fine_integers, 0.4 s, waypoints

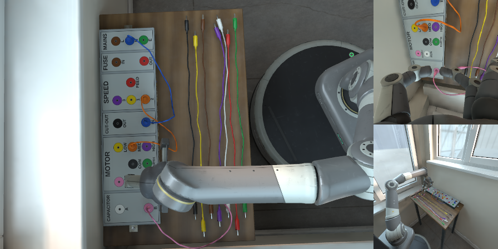R 705 -28 150, 22 -14 -97, -86 45 -26, 16, tips 0 -21 158, 30 125 157, 0 18 160, -30 125 157. Base. Camera 614 12 1373, -4 -11 -99, -90 43 -1
70488,-2793,14955,-15495,25744,-3525,1579,0,-2078,15812,3034,12453,15720,0,1832,16007,-3034,12454,15683,0,0,0

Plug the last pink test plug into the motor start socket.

68714,345,15931,-20731,22106,-4891,1753,0,-2176,15808,3034,12513,15669,0,1918,16004,-3034,12440,15707,0,0,-1
